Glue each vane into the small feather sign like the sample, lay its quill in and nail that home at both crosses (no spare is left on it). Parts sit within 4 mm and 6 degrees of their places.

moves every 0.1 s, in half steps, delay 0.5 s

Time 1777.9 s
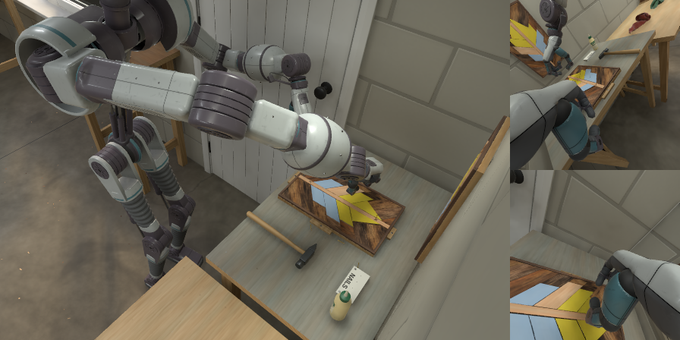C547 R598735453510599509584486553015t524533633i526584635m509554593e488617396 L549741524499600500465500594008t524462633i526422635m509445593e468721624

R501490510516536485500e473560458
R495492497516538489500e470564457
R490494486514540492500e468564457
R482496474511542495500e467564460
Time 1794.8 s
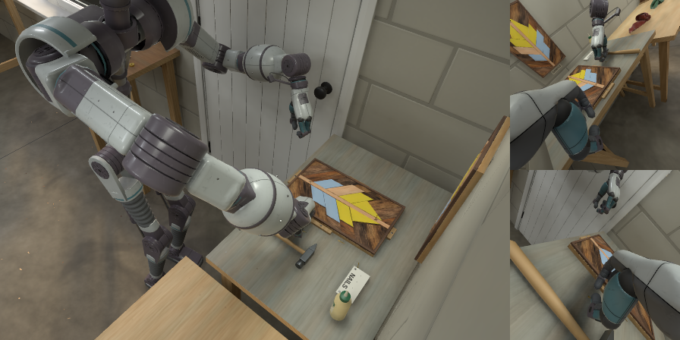C547 R549757425521598502540490591002t524542633i527574635m509554593e466621367 L549741524499600500465500594008t524462633i526422635m509445593e468721624

R500508500500508500500
R498510501500510500500
R500508500500508500500
R501504498
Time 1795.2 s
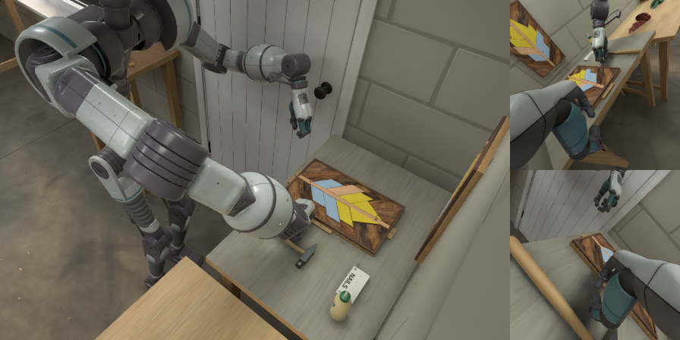C547 R549758425521598502540490591002t524542633i527574635m509554593e466621366 L549741524499600500465500594008t524462633i526422635m509445593e468721624

hold
R500500500
hold
hold
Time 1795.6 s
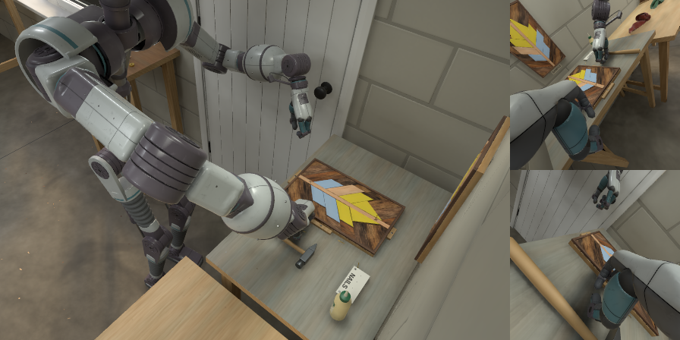C547 R549760425521598501545490589002t524542633i527574635m509554593e464624365 L549741524499600500465500594008t524462633i526422635m509445593e468721624

R499500504
R498502507
R500504506
R501506502
R500508500
R500508500
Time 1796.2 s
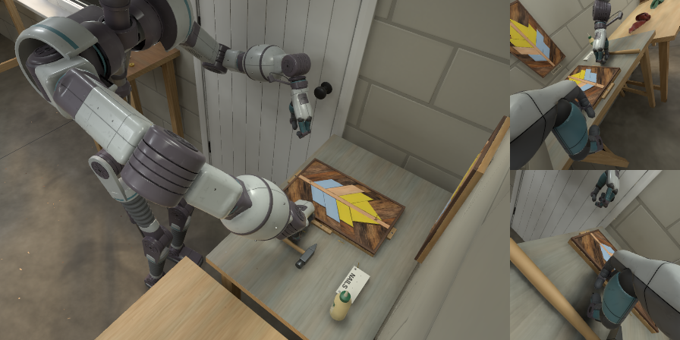C547 R549760425521598500546490588002t524542633i527574635m509554593e464624365 L549741524499600500465500594008t524462633i526422635m509445593e468721624

R500506500
hold
Rt500500501
hold
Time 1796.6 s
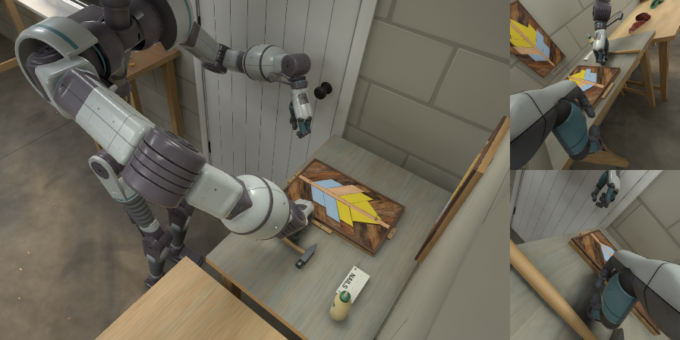C547 R549761426521598500546490588002t524542633i527574635m509554593e464625365 L549741524499600500465500594008t524462633i526422635m509445593e468721624

hold
R500502500
R500500500
R499498498t500499501
R499496498
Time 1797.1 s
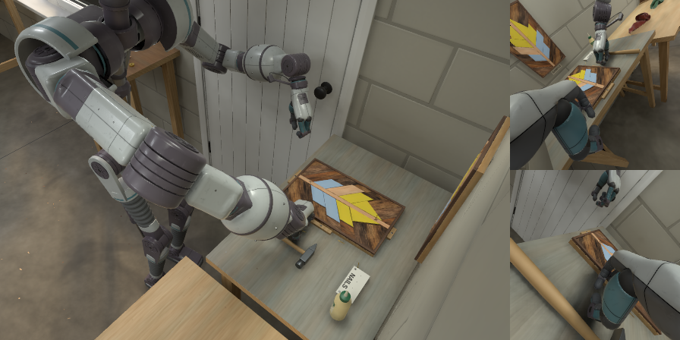C547 R549762426521598500546490588001t524542633i527574635m509554593e465625365 L549741524499600500465500594008t524462633i526422635m509445593e468721623

hold
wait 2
R501500498
R503502495
hold
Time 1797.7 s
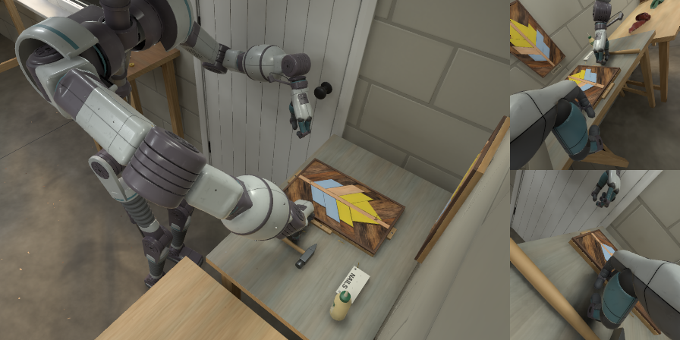C547 R549761426521598500546490588002t524542634i527574635m509554593e464625365 L549741524499600500465500594008t524462633i526422635m509445593e468721624

R500506500
R500506500
R500506500
hold
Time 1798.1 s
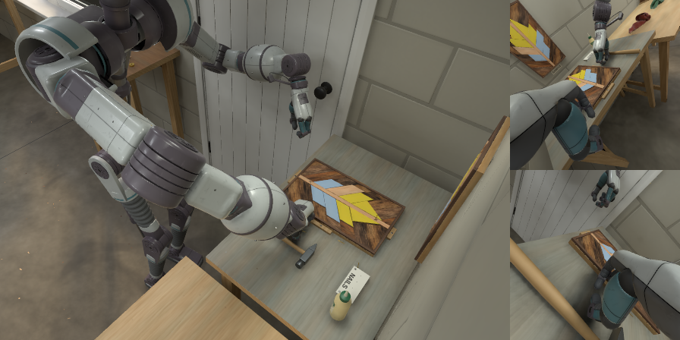C547 R549761425521598500546490588002t524542634i527574635m509554593e464625365 L549741524499600500465500594008t524462633i526422635m509445593e468721624

hold
R500506500
Rt500501500i500498500
Rt500504500i500495500
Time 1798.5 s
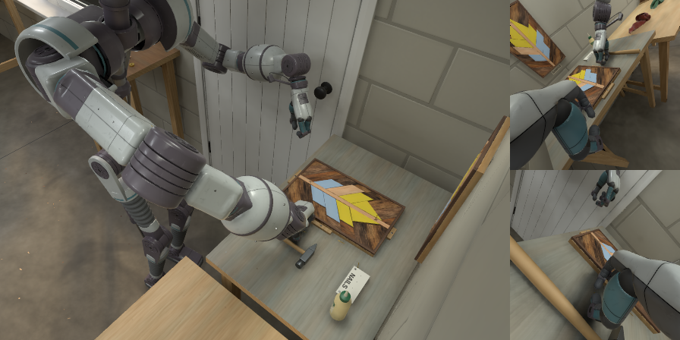C547 R549762425521598500546490588002t524542633i527574635m509554593e465625365 L549741524499600500465500594008t524462633i526422635m509445593e468721623

hold
R500506500t500504500i500495500
Rt500503500i500495500
Rt500503500
R498506499t500503501i500497501
Rt500504501i500498501
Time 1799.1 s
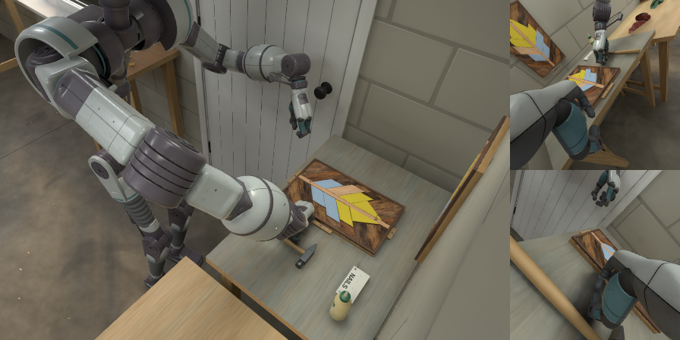C547 R549762425521598500546490588000t524545633i527571635m509554593e465625365 L549741524499600500465500594008t524462633i526422635m509445593e468721624

Rt500500499i500499500
Rt501503498i501496499m500500497
Rm500499496
Rm500499496
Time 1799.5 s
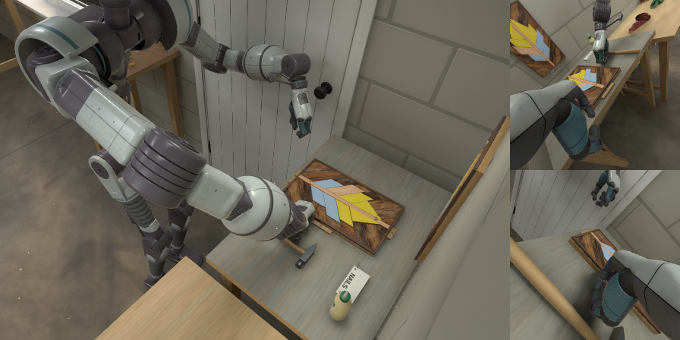C547 R549762426521598500546490588000t524548633i528567635m509554593e465625365 L549741524499600500465500594008t524462633i526422635m509445593e468721623

Ri500497499m500500496
Rm500500496
Rm500500496
Rm500500496
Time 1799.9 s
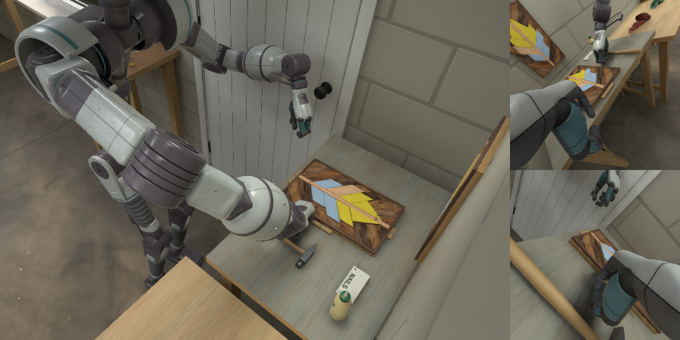C547 R549762426521598501546490588000t524549633i528566635m509554591e465625365 L549741524499600500465500594008t524462633i526422635m509445593e468721623

Rm500500496
Rm500501497
hold
R499504498m500501499
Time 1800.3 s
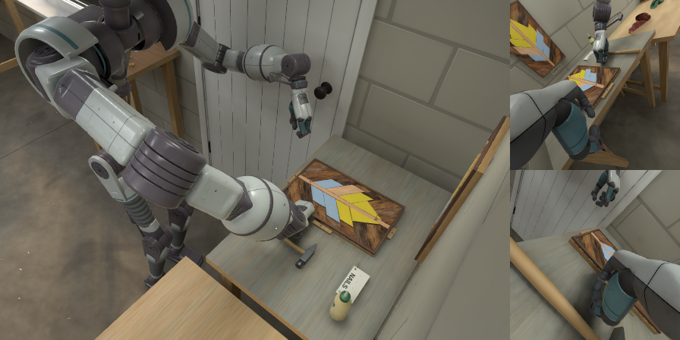C547 R549762426521598500546490588000t524549633i528566634m509554586e465625365 L549741524499600500465500594008t524462633i526422635m509445593e468721624

hold
R499502498
hold
hold
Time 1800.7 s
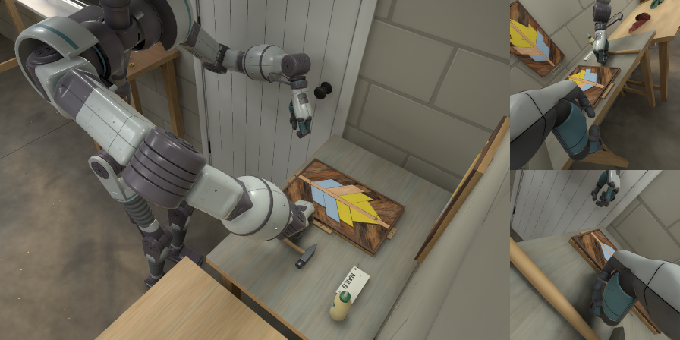C547 R549762426521598500546490588000t524549633i528566634m509555581e465625365 L549741524499600500465500594008t524462633i526422635m509445593e468721624

hold
R500500500
hold
hold
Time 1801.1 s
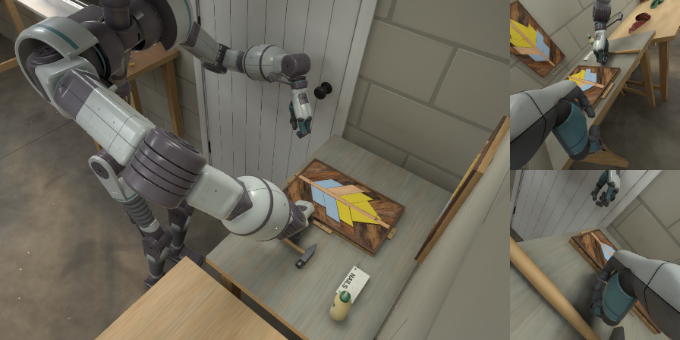C547 R549762425521598500546490588000t524549633i528566635m509555581e465625365 L549741524499600500465500594008t524462633i526422635m509445593e468721623

R500500500
R500498500
hold
R500496500
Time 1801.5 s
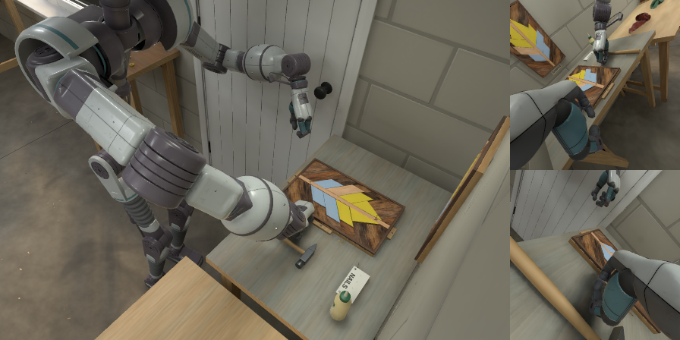C547 R549761425521598500546490588000t524549633i528566635m509555581e464625365 L549741524499600500465500594008t524462633i526422635m509445593e468721624

R500496500
R500494500
R498492501500502500500
R500490500
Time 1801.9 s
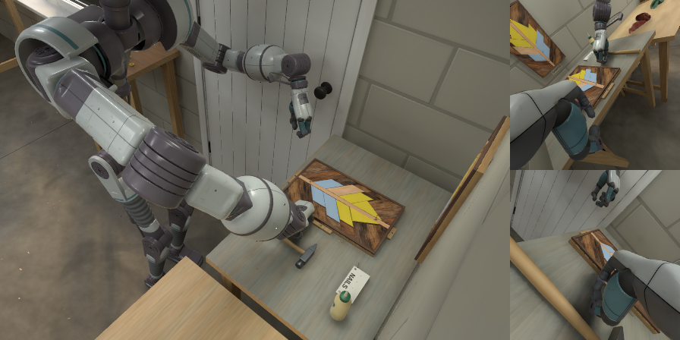C547 R549761425521598500546490588000t524549633i528566635m509555581e464625365 L549741524499600500465500594008t524462633i526422635m509445593e468721624

R500490500
R500488500
R500484500
R500482500
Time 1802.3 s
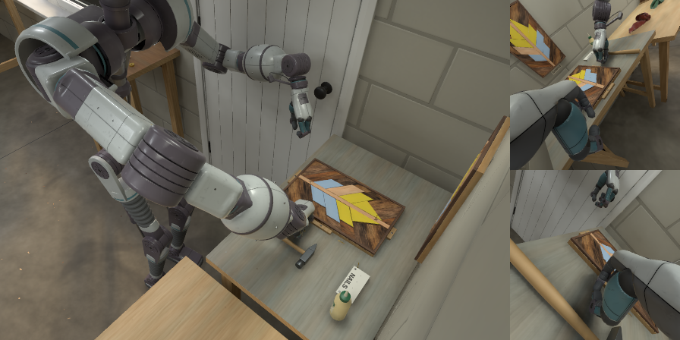C547 R549760425521598500546490588000t524549633i528566635m509555581e464624365 L549741524499600500465500594008t524462633i526422635m509445593e468721624

R500482500
R500482500
R500488500
hold
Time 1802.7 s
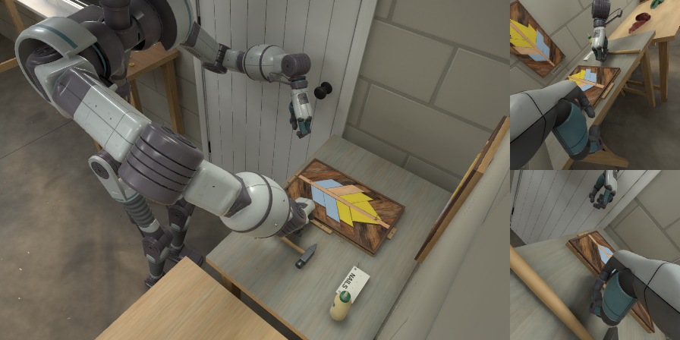C547 R549757425521598500547490588000t524549633i528566635m509555581e464621364 L549741524499600500465500594008t524462633i526422635m509445593e468721624

hold
hold
R500480500 L488510524t500498500i500501500
R500460500 L474522554t501499500
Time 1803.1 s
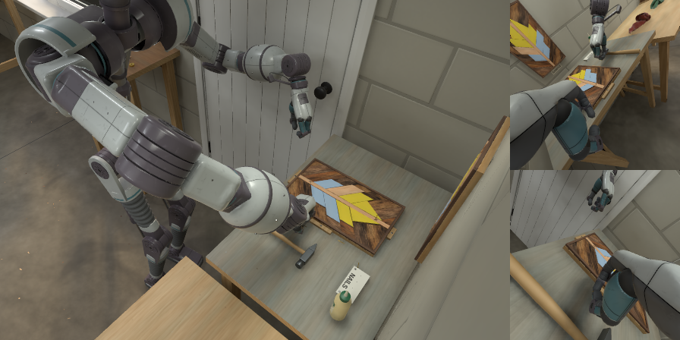C547 R549753425521598500547490588000t524549633i528566635m509555581e463618365 L549741524499600500465500594008t524462633i526422635m509445593e468721623

R501446502 L462530576t501497499i501503499m500500498e419488545
R497450503e490460503 L457534586t500499500i500502500m499500500e410488541
R499454502e487466498 L463530572i500501500
R500462500e489472499 L476522551i500500501m500500501
R503478497 L488512524i500501500
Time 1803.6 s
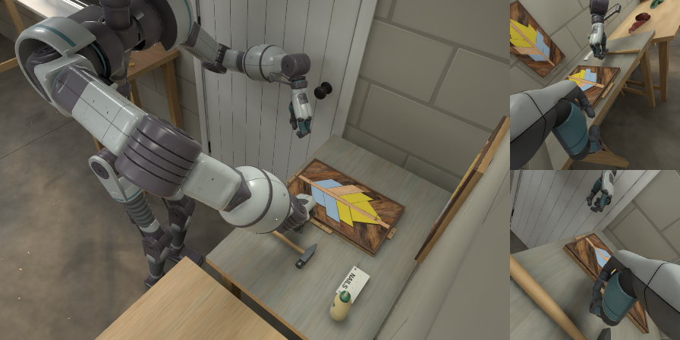C547 R549751425521598500546490588000t524549633i528566635m509555581e462614365 L548742527499600500466500594007t524461633i526422635m509445593e462720627

L498504507t500497499i500503499m500500497
R500504500 Lt500499500i500501500m500500501
Lm500500501
L500498500500498500500i500499501
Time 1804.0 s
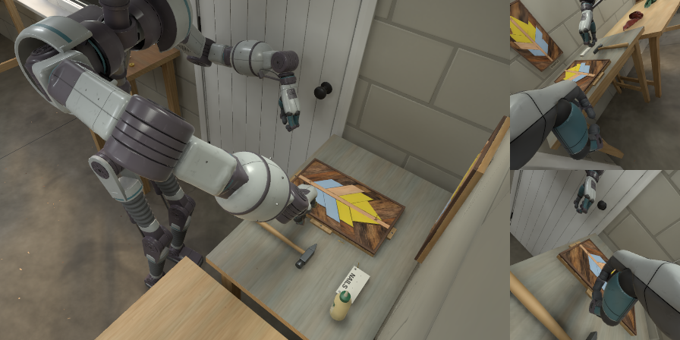C547 R548740426521598500547490588000t524549633i528566635m509555581e460607365 L539749543500600499465500594004t524460633i527424635m508445592e446718634

Lt500501500
hold
R504502505
R512506513500502500500
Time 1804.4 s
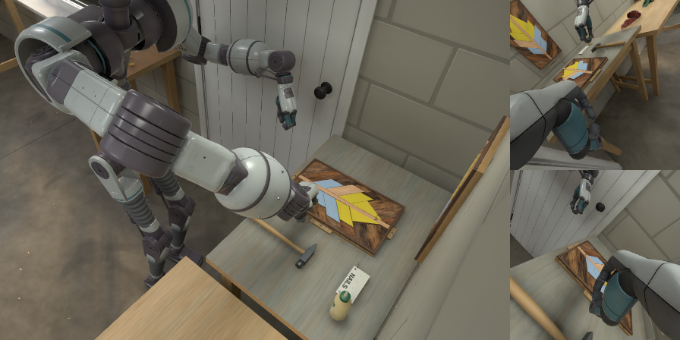C547 R549739425521598500547490588000t524549633i528566635m509555581e460606365 L539749545499600500465500594002t524458633i527425635m509446592e445717635

R520510525499504498500
R529514535499508498500
R536516545499510498500
R543518560499512496500
